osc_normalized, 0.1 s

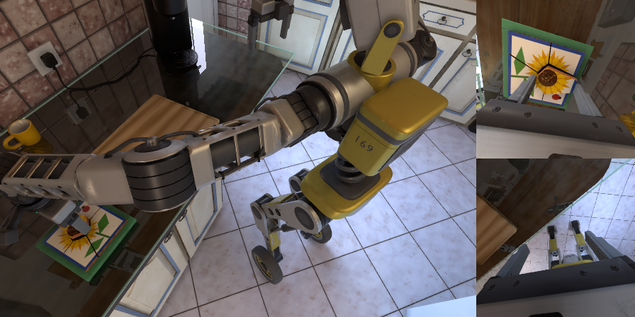R 340 31 1128, 0 0 -100, 0 -100 0, 110. L 219 703 955, 0 -1 -100, 87 48 0, 74. Base. Camera -190 540 1551, 45 -36 -82, -59 -81 3

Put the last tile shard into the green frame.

[0.000, 0.000, 0.000, 0.000, 0.000, 0.000, -1.00, -0.003, 0.002, -0.003, 0.005, -0.005, -0.010, -0.22, 0.000, 0.000, 0.000]
